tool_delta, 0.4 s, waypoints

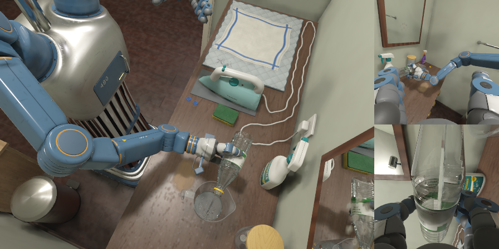R 157 699 223, 96 0 -28, 1 100 3, 53, tips 0 -39 115, 16 36 118, -15 36 117. L -4 441 571, -1 7 -100, -95 -31 -1, 115, tips 0 72 116, 15 -71 117, -15 -71 117. Camera 880, 2 90 43, 100 -2 0

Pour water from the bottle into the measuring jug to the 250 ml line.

R500497500500500502485t500508498i500491498m500491498 L500500500500500500500
